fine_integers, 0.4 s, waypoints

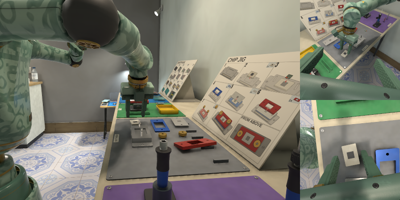R 515 -176 42, 6 32 -95, 98 -18 0, 47. L 399 -8 280, 38 -78 -50, -93 -31 -21, 110. Camera 266 -801 220, 44 88 -18, 90 -44 2
51518,-17563,4216,-22365,-18591,-3760,4712,39918,-774,28016,18628,-15145,12583,11000

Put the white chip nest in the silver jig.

51638,-17166,2006,-22357,-18608,-3897,4712,39910,-769,28009,18627,-15142,12591,11000
